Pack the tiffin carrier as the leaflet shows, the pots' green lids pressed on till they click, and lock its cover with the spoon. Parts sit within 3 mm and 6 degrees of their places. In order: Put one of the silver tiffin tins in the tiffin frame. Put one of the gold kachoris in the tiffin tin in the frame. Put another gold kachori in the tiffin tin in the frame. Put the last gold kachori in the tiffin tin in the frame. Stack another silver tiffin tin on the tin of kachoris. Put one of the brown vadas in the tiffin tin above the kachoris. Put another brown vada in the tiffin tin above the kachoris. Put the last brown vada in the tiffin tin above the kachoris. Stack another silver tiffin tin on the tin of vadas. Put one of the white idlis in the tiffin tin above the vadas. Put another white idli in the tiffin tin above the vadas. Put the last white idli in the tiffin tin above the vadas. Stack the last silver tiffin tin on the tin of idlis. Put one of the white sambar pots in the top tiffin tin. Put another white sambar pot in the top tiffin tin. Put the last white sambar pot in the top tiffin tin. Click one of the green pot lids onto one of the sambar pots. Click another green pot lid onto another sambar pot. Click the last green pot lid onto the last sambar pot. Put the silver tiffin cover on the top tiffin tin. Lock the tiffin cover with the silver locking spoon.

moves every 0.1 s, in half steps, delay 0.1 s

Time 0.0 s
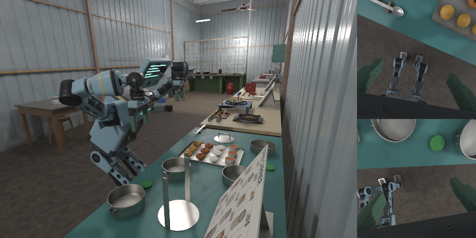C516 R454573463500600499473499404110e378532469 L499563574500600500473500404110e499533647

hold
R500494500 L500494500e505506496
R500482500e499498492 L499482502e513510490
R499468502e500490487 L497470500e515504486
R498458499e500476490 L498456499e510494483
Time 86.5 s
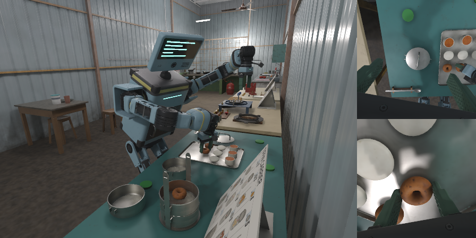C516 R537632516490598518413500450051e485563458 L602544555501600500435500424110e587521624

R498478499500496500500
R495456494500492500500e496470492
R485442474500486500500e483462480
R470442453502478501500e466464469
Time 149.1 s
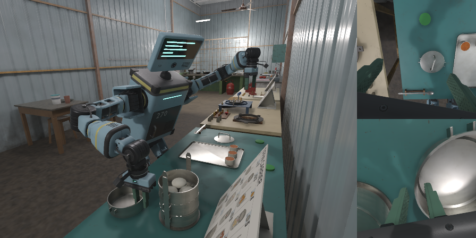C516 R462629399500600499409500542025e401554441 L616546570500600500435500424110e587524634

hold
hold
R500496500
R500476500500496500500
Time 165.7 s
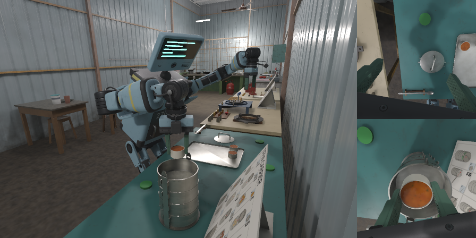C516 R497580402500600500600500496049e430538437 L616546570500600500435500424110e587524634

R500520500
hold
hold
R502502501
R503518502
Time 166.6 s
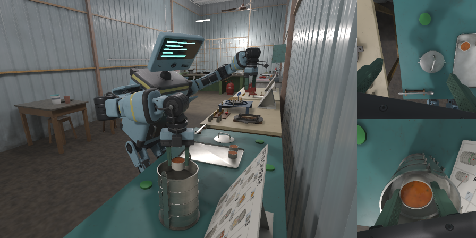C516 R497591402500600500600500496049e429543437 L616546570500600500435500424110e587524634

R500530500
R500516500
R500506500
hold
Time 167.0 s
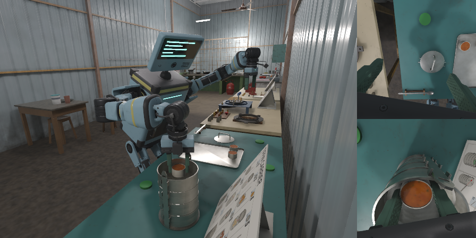C516 R497597402500600500600500496048e429545436 L616546570500600500435500424110e587524634

R500504500501500498500
hold
R500500500500500500500
hold
hold
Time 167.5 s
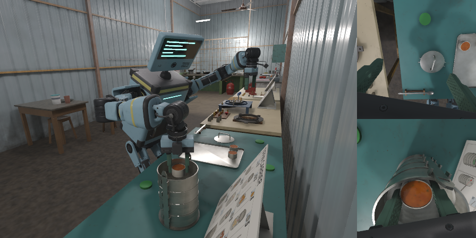C516 R497597402500600500600500496048e428545436 L616546570500600500435500424110e587524634

hold
R500500500500500500510
R500500500500500500509
hold
hold
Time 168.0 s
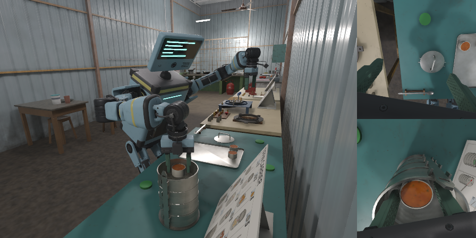C516 R497597402500600500600500496057e428545436 L616546570500600500435500424110e587524634

hold
R500482500
R500456500
R502428504
R506412509
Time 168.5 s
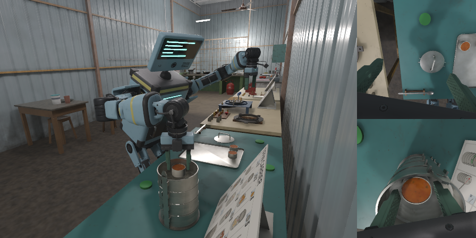C516 R497592402500600500600500496057e429543436 L616546570500600500435500424110e587524634

R518424523500498500500
R532448541497496500500e521470506
R546482559497494500500e522482504
R559510574497494500500e530496503
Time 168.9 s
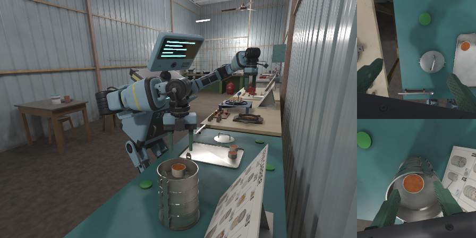C516 R501577407500600499600500497057e432537437 L616546570500600500435500424110e587524634

R563532579497494500500e537508500
R562538581497492500500e540508503
R560540580497492500500e542506504
R560544577497494500500e550506507
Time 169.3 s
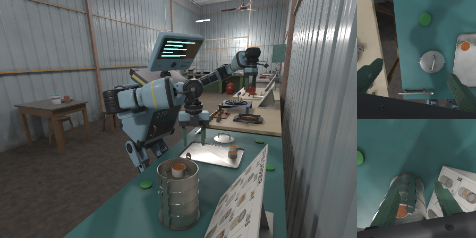C516 R515581424500600497600500502057e439537438 L616546570500600500435500424110e587524634

R561542578498494499500
R561542578498492499500
R560542577497492500500
R561542578496494499500
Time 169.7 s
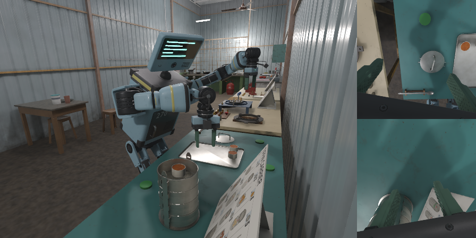C516 R528591441500600495600500508057e451539440 L616546570500600500435500424110e587524634

R561542578497494498500e565512523
R561542578498492499500e570510530
R563540577497492500500e571512535
R563542577496494499500e574520541
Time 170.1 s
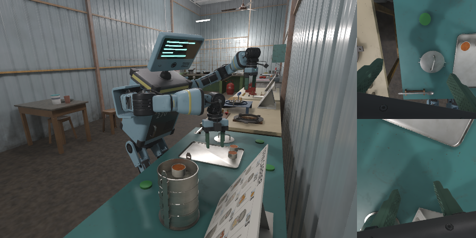C516 R542600459501600492599500513057e466542445 L616546570500600500435500424110e587524634

R563542577497494498500e569518544
R560542577497494498500
R561540578497492498500
R561542578498492499500
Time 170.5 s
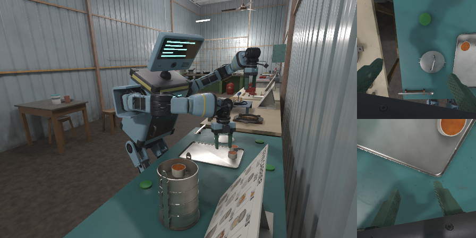C516 R556609476502599490598500518057e483546455 L616546570500600500435500424110e587524634

R563542577497494498500
R559540574496494499500e561522575
R549532561496494499500e550516567
R535522544498496499500e530512547
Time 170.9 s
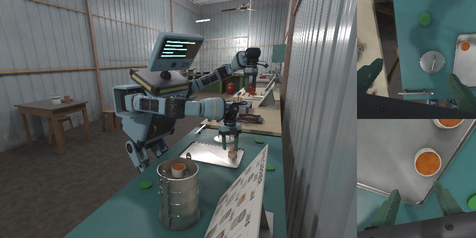C516 R569618493503599488597500523057e497552471 L616546570500600500435500424110e587524634

R518512523
hold
hold
hold
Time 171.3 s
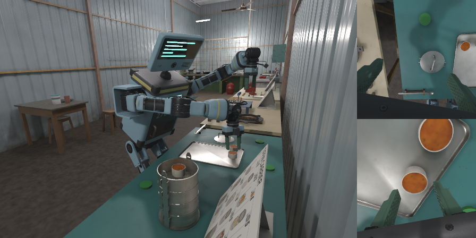C516 R574622499503599487597500524057e502554478 L616546570500600500435500424110e587524634

R500520497498498499507
R498538496
R497546498
R500538497
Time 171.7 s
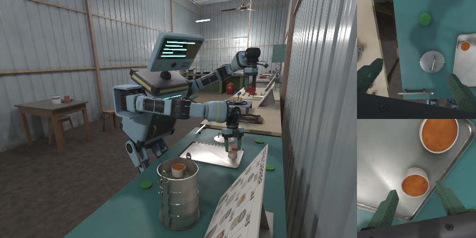C516 R574626498504599486597500525064e501557477 L616546570500600500435500424110e587524634

R500524500
hold
hold
hold
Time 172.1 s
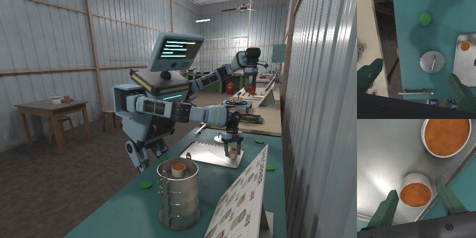C516 R574631498504599486597500525064e501560478 L616546570500600500435500424110e587524634

R500500500500500500476
hold
hold
hold
hold
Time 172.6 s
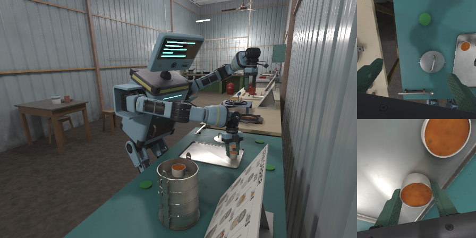C516 R574631498504599486597500525049e501560478 L616546570500600500435500424110e587524634

hold
R500488500
R498470499500502500500
R493452492500508500500
R483438480500512500500e485460474
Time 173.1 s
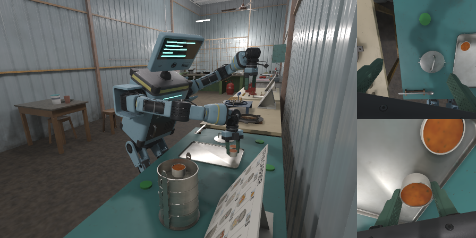C516 R573627498504599486597500524049e501558477 L616546570500600500435500424110e587524634

R470434460500518500500e474456458
R456436442502522501500e459458444
R446446432502524501500e449466437
R442450427500526500500e445470439
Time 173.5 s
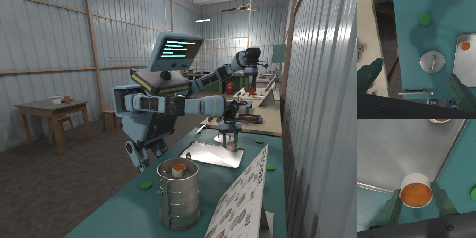C516 R566613488502599486599499510049e495550468 L616546570500600500435500424110e587524634

R439460425500528503500e440476443
R440458423502528501500e439476447
R440460423500528500500e439478452
R440460423500526500500e439478457
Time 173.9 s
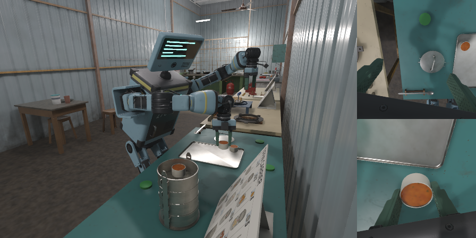C516 R553604471499599486599499489049e482544455 L616546570500600500435500424110e587524634

R440460423499526502500e436478462
R440460423499528502500e440484467
R440460423502528501500e437482471
R440462423502526501500
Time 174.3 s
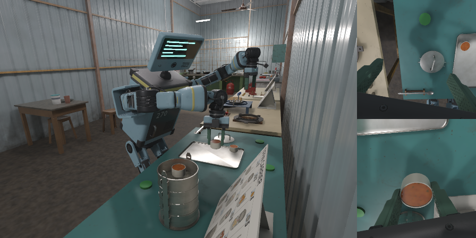C516 R539594454496599487595499469049e468539447 L616546570500600500435500424110e587524634

R440462423500526500500
R442458424500526500500
R442460424499528502500
R442460424499528502500e450486490
